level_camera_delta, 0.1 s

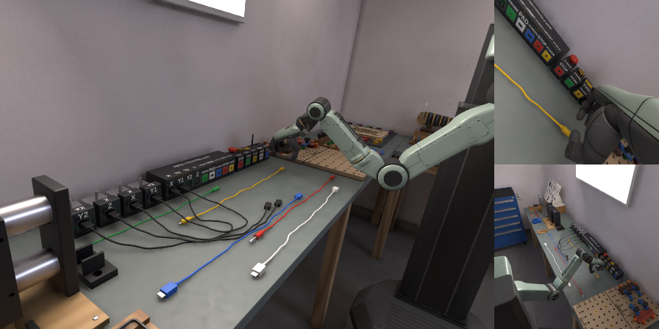R 186 364 1166, 13 97 21, -85 0 53, 12, tips 22 34 129, 24 78 131, 8 52 90, -13 49 80. Base. Camera 425, 3 33 94, 100 -9 0

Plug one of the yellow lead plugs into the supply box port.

R498504500500500500501t500499500i500500500m500500500r500500500 B500500500
